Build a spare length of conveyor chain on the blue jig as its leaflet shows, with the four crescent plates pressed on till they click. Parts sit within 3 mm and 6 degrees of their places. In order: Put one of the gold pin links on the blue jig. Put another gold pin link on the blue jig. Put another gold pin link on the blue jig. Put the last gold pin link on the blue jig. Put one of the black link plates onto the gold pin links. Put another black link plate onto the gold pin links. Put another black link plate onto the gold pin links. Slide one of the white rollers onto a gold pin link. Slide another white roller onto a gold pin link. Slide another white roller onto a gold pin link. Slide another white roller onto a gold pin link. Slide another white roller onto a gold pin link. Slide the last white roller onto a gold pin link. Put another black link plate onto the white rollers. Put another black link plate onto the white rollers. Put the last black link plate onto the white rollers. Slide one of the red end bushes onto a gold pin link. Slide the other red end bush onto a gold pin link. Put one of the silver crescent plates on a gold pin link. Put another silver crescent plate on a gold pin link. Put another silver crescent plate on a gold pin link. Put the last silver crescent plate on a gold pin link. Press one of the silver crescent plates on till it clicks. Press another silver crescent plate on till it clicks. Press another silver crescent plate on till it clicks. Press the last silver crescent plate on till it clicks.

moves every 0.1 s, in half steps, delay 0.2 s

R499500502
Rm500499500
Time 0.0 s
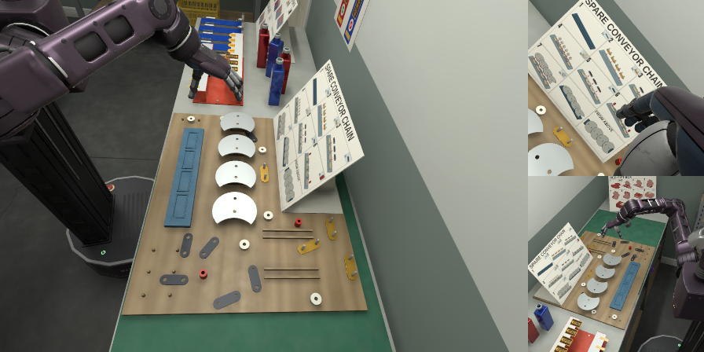C552 R484593378500600500597500524081t513490603i518589604m503590605r489590602l476588586e417564324

Ri498500500m500484499r500491501l500498501
Ri496500500m500463488r500464495l502480506
Ri496500500m501452468r502446473l505455497
Ri497500500m502463463r502455456l506448474
Rm502483472l504466460
Rr501496480l502488467
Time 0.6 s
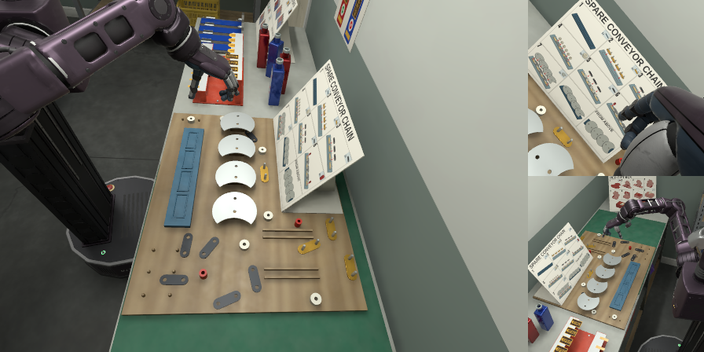C552 R484593378500600500597500524061t513490603i513589604m505538573r491534570l481536575e417565324

Rm500499494l500499487
Rm500500496r500501496l500500496
Rr500501496l500501498 B499498502
Rr500500498l501500499 B496493506
Rr500500499l500500499 B493486512
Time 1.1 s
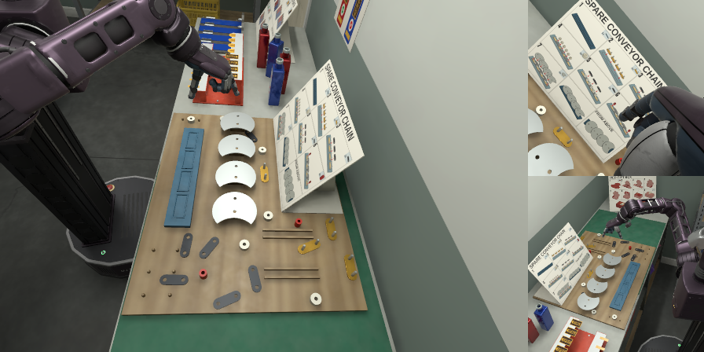C552 R484593378500600500597500525061t513489603i513589604m505537563r492534557l482532551e417565324

B489478518
B486471524
B482464530
B480458535
R497498501 B477453540
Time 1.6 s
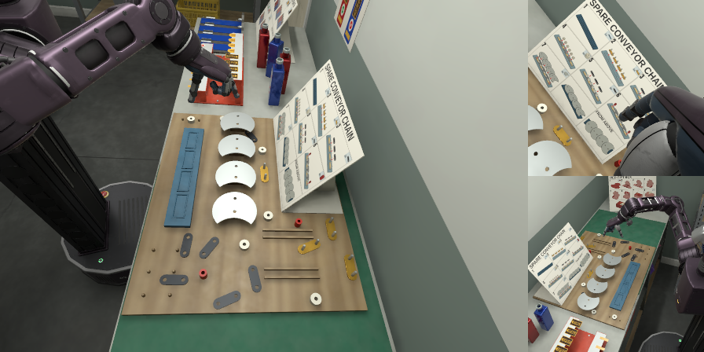C552 R485593373500600500595500533061t513489603i513589604m505537563r492534556l482532550e421565315

B475448543
B474444547
B473441549
B471438552
B470437552
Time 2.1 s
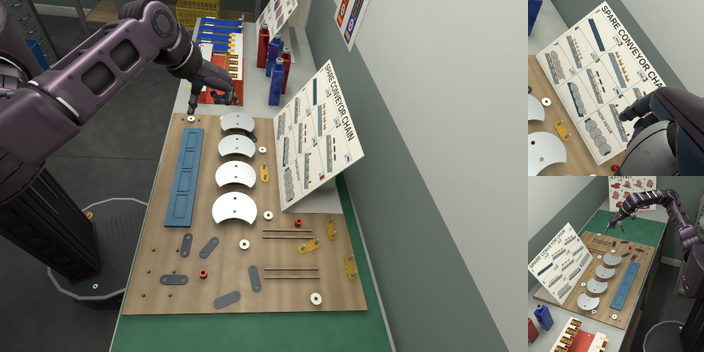C552 R486592365500600500589500546061t513489603i513589604m505537563r492534556l482532550e433565297

B471437552
B471436553
B472439551
B472441549
B474445546
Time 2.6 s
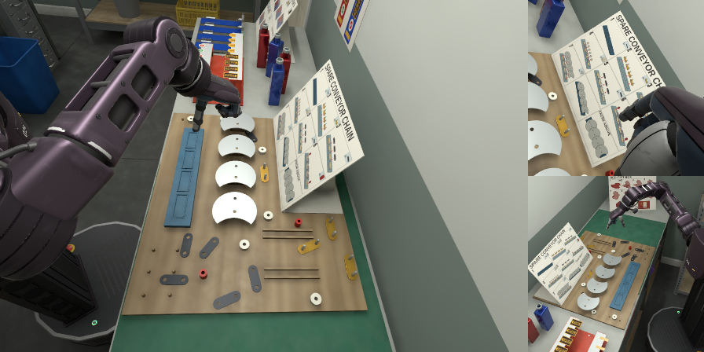C552 R490592354500600500577500564061t513489603i513589604m505537563r492534556l482532550e450564278

B476449543
B478453539
B480459534
B483465530
B486472524
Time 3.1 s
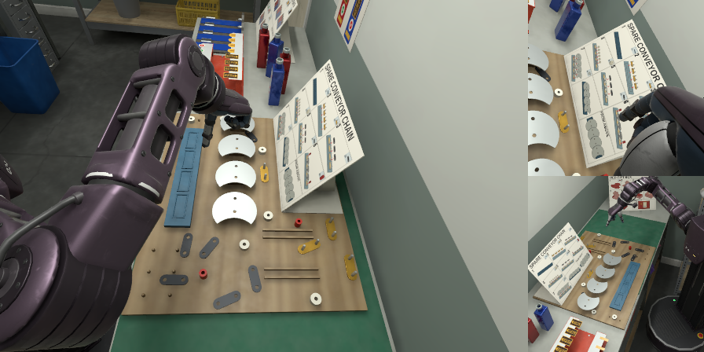C552 R494592347500600500567500574061t513489603i513589604m505537563r492534556l482532550e467564266

B490479517
B493486512
B497494506
hold
hold
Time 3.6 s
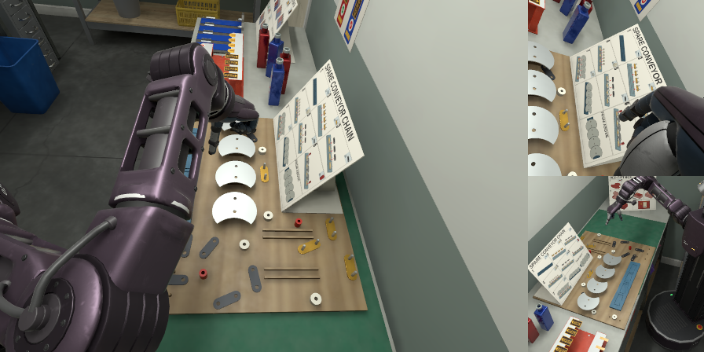C552 R496592345500600500563500577061t513489603i513589604m505537563r492534556l482532550e473564262

hold
R497500503504502506500
R488502512510504513500
R477502525518508525500
R467498538528512538500
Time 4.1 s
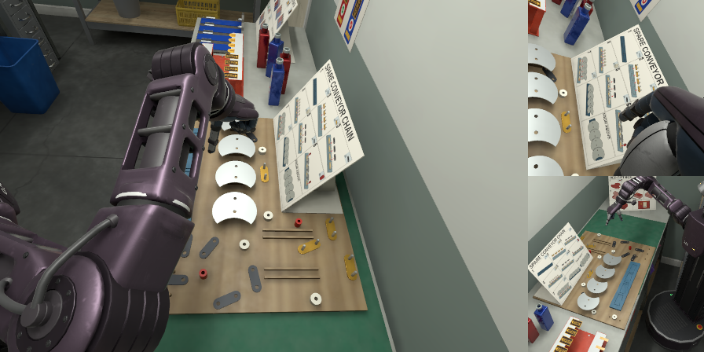C552 R494593347494600505565501576061t513489603i513589604m505537563r492534556l482532550e474565262

R460492548535518552500
R457482556542524565500e505510504
R457470560546530580500e506512502
R462454564550536597500e507518503
R476438562551542611500e508524501
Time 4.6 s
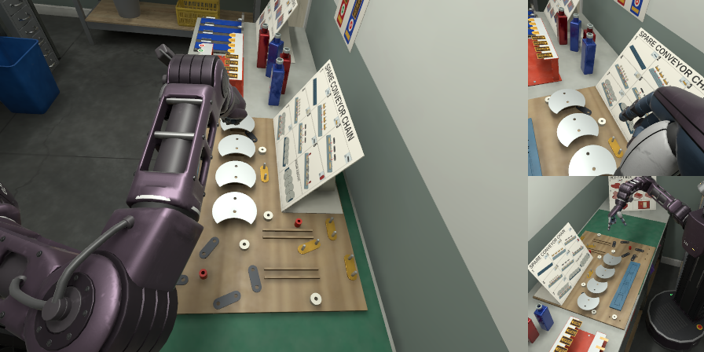C552 R483589360453580538574513566061t513489603i513589604m505537563r492534556l482532550e475567263

R499422558552550624500e507522503
R531412550551554637500
R567412537552558650500
R607426519552560661500
R644450498553562672500
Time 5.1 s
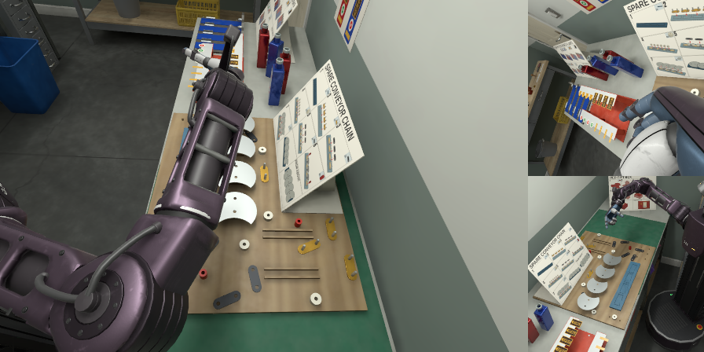C552 R490564376452470583547571552061t513489603i513589604m505537563r492534556l482532550e477572265

R670486472555564677500
R680528450558566676500
R675560435558566666500
R660580424558564655500
R637592417560564645500
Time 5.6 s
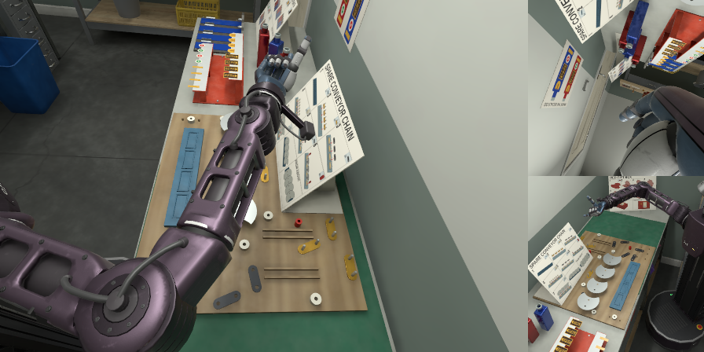C552 R533564366566447553479555581061t513489603i513589604m505537563r492534556l482532550e479578265

R611602412562568637500e502496510
R582608413559570627500e505492515
R552606418559572616500e503494512
R527602427558570605500e502496510
R506592435554570594500e502494510
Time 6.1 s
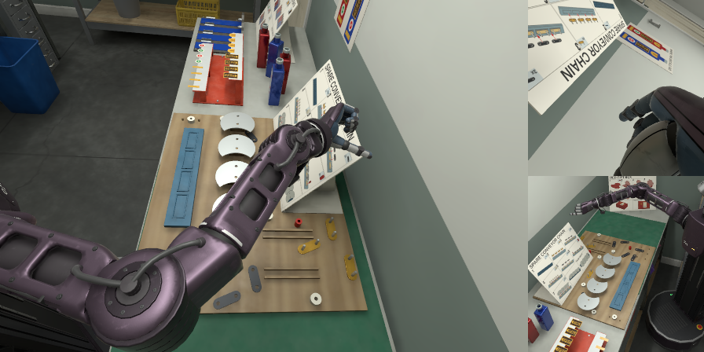C552 R561594342591542495511487599061t513489603i513589604m505537563r492534556l482532550e479578268

R490578446549568586500e502494510
R480564459540560575500e501496509
R476552468535556567500e502496512
R475540477529548556500e501494509
R475528483524540545500
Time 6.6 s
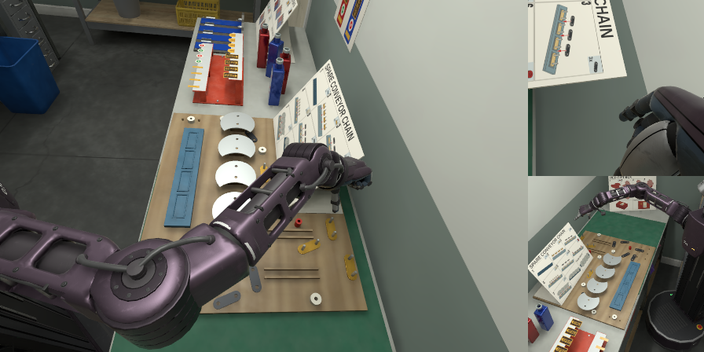C552 R557615329531594489574483565061t513489603i513589604m505537563r492534556l482532550e480577270

R477520488518532534500
R482514490513524525500
R489506495506514516500
R494502500
R496500500501502503500
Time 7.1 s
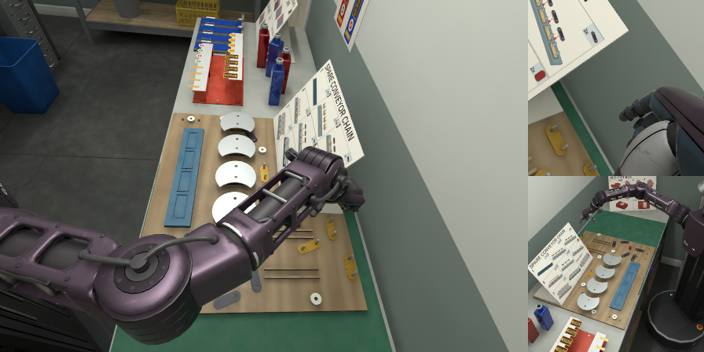C552 R552621326501600500591499541061t513489603i513589604m505537563r492534556l482532550e480577271

hold
R498498499
hold
R497502501
R497514501e500514500
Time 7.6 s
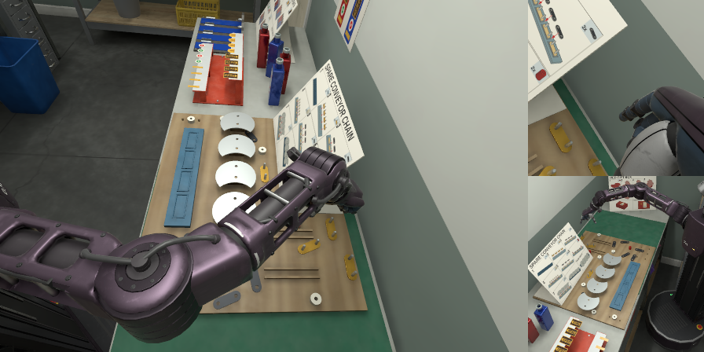C552 R551621326499600500592500540061t513489603i513589604m505537563r492534556l482532550e480577271

R497530501e500528500
R497544501e500538500
R497544501e500538500
R497538501e500538500
R497532501e500536500
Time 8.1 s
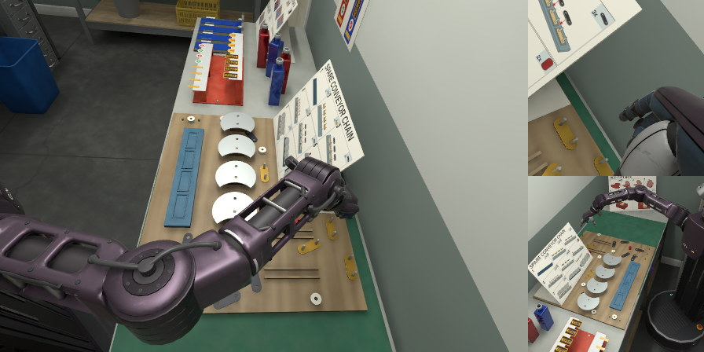C552 R551630326499600500592500540061t513489603i513589604m505537563r492534556l482532550e480583271

R496530498e500534500
R496536498e500540500
R497540501e500546500
R497542501e500546500
R498540499e500542500
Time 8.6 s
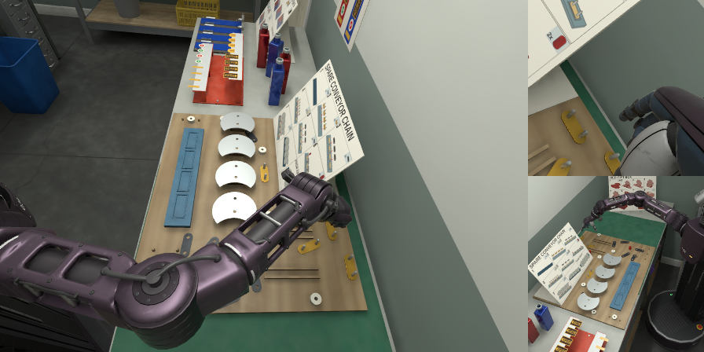C552 R551641326499600500592500540061t513489603i513589604m505537563r492534556l482532550e480593271

R497542501e500544500
R497538501e500542500
R497530501e500538500
R498514499e500524500
hold
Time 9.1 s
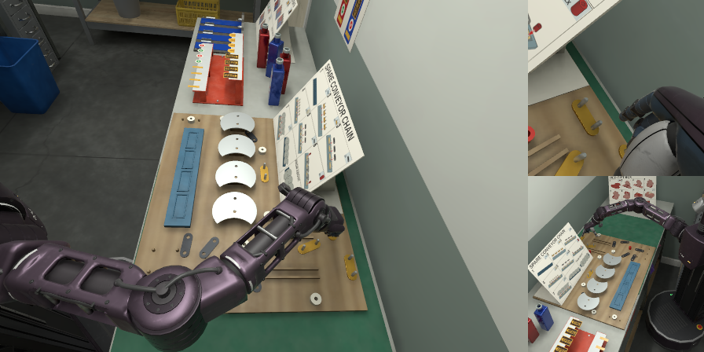C552 R551650327500600500592500540061t513489603i513589604m505537563r492534556l482532550e480604271

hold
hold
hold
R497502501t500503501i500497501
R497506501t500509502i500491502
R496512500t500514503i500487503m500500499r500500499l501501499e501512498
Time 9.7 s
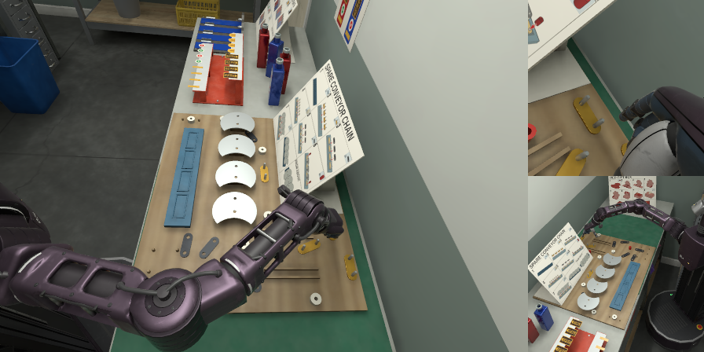C552 R551650326500600500592500540060t513490603i513588604m505537563r492534556l482532550e480605271

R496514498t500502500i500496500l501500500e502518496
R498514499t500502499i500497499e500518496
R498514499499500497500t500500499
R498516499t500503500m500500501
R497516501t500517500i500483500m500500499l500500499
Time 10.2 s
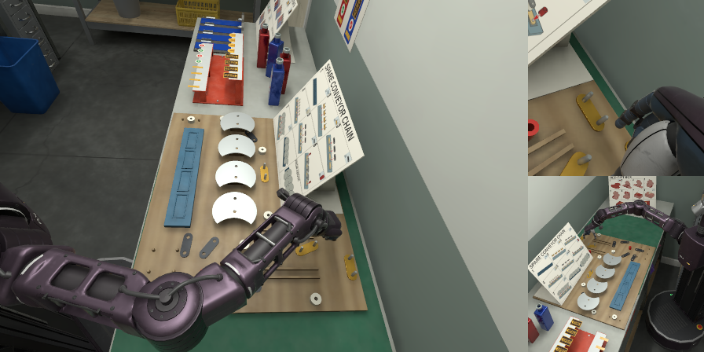C552 R551654326500600500592500540047t513498605i513578605m505537562r492534555l482533550e480608270

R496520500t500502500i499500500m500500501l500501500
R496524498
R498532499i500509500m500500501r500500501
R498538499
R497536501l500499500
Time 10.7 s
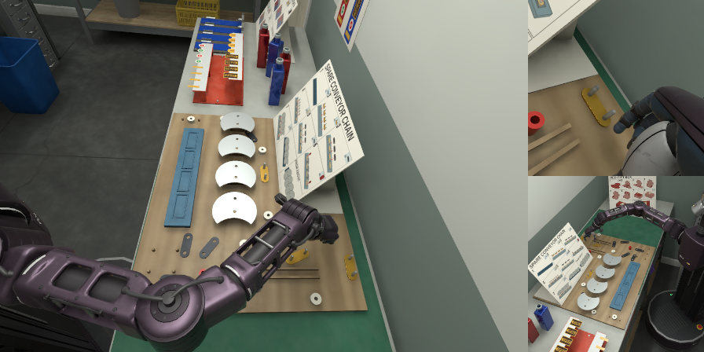C552 R551660326501600500592500540042t513503605i512577605m505537563r492534555l482533550e481610270

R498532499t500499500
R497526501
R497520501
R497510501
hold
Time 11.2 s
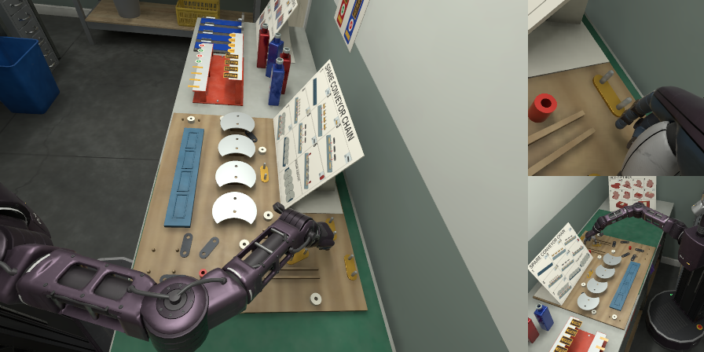C552 R551668326501600500592500540044t513501605i513578606m505537563r492534556l482532550e481613271

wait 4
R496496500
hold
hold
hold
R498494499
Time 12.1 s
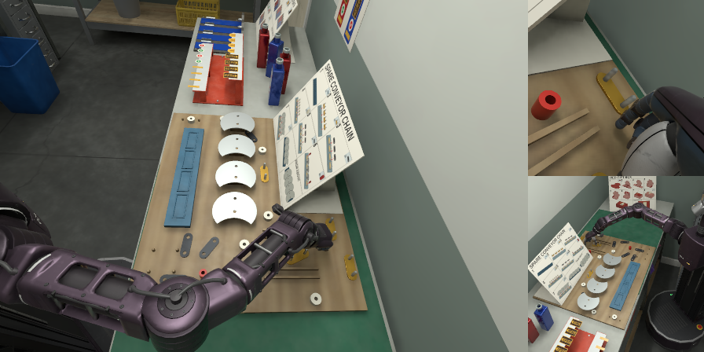C552 R551668326501600500592500540044t513501605i513578606m505537563r492534556l482532550e481613271

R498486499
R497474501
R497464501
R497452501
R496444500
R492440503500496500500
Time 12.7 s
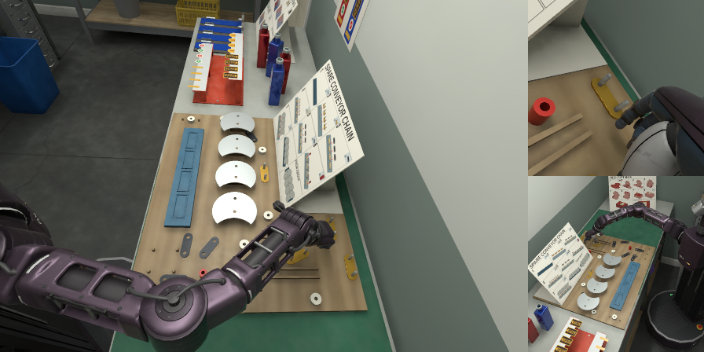C552 R551663326501600500592499540044t513501605i513578606m505537563r492534556l482532550e481611270

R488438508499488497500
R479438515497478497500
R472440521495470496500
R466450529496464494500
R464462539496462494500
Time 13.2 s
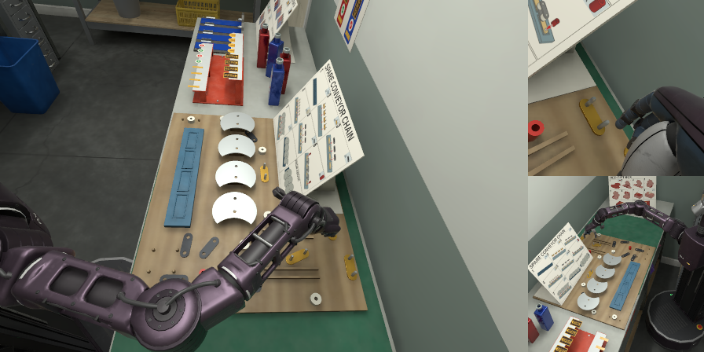C552 R548646328503600498585498553044t513501605i513578606m505537563r492534556l482532550e480608269

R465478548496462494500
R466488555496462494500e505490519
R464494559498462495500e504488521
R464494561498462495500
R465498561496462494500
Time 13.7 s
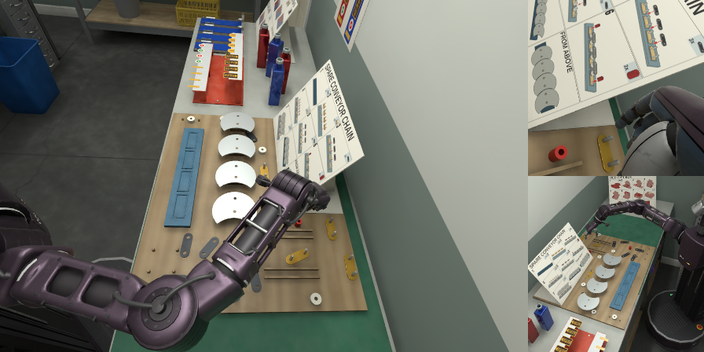C552 R539640341509600497562497578044t513501605i513578606m505537563r492534556l482532550e480605272

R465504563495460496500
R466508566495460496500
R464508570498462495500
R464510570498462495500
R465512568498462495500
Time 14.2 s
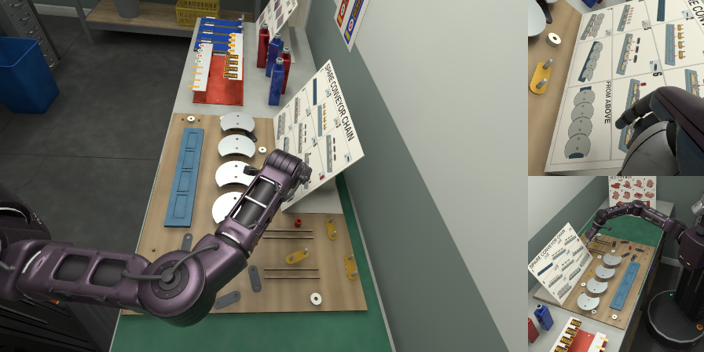C552 R531641358515599497531498595044t513501605i513578606m505537563r492534556l482532550e482604281

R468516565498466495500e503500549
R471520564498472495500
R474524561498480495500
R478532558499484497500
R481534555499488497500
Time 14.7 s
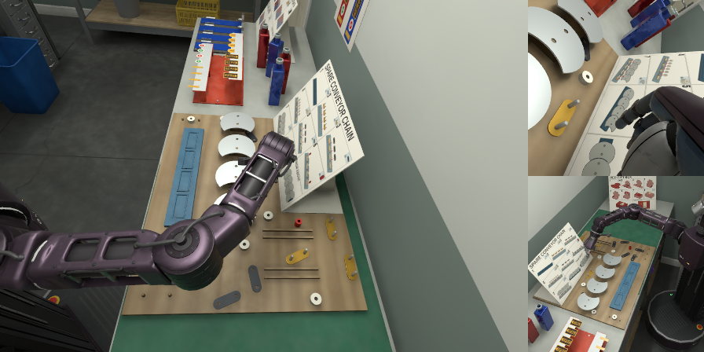C552 R524646375520598500504500600044t513501605i513578606m505537563r492534556l482532550e483605295

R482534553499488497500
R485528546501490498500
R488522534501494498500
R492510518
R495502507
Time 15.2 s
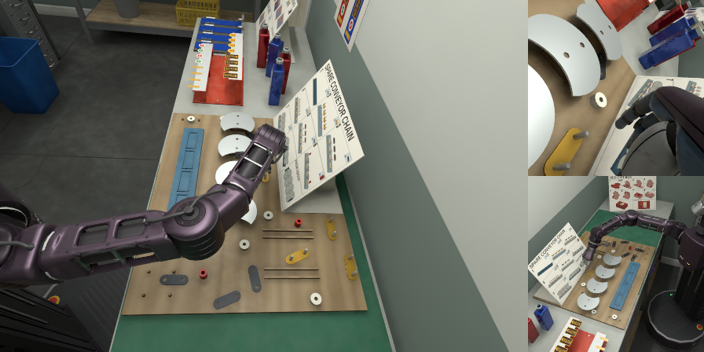C552 R521655387521598501495500600044t513501605i513578606m505537563r492534556l482532550e483609306

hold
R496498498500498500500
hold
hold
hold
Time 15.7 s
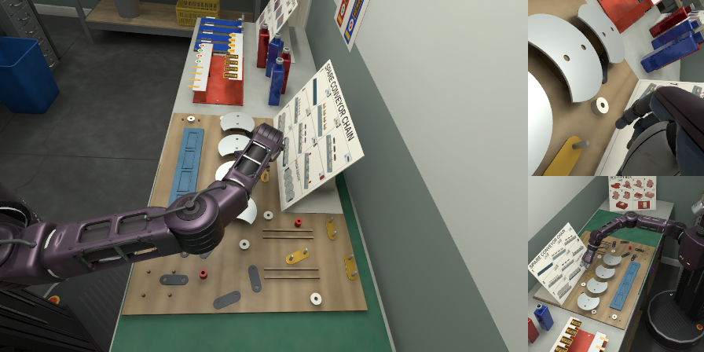C552 R520655388521598501494500600044t513501605i513578606m505537563r492534556l482532550e483610307

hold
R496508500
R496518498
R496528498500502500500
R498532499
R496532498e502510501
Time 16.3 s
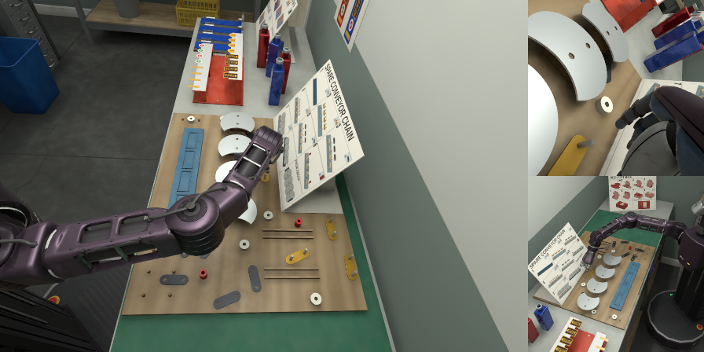C552 R520659388521598501494500600044t513501605i513578606m505537563r492534556l482532550e483611307

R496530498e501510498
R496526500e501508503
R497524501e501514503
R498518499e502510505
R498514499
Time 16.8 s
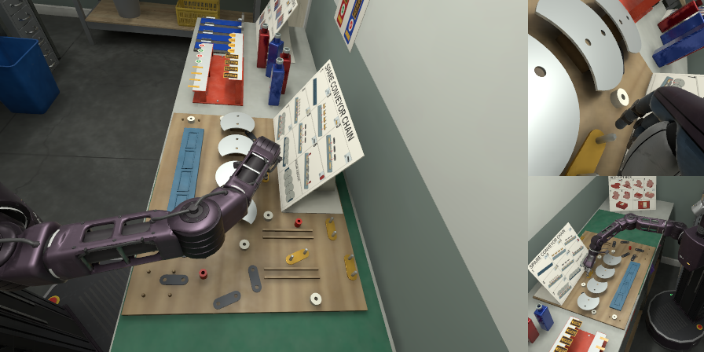C552 R520667388521598501494500600044t513501605i513578606m505537563r492534556l482532550e483614307

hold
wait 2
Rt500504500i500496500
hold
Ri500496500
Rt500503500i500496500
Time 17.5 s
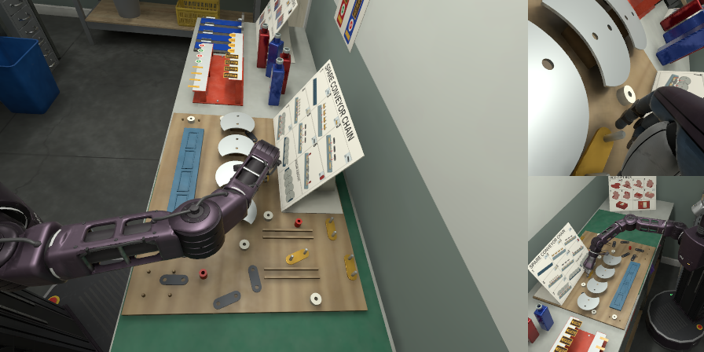C552 R520669388521598501495500600041t513502605i513576606m505537563r492534556l482532550e483615307

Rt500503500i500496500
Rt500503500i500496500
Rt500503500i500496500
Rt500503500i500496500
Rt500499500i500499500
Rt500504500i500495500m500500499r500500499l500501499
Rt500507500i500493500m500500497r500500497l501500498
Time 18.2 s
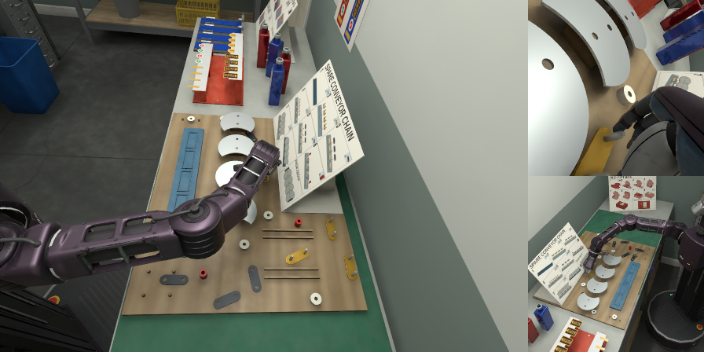C552 R520669388521598501495500600033t513507605i513568606m505537562r492534555l482533549e483615307

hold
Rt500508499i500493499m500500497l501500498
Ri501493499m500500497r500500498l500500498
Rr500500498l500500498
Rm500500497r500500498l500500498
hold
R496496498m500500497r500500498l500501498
